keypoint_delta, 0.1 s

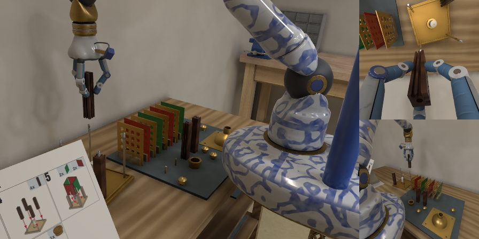R -231 282 837, 1 100 1, -92 2 -39, 21, tips 0 -19 146, 16 10 146, -16 10 146. Base. Camera 542, 2 39 92, 100 -6 0

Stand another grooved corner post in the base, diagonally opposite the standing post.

R501506500484501494511500506t500511495i490493495m511491494 B500500500
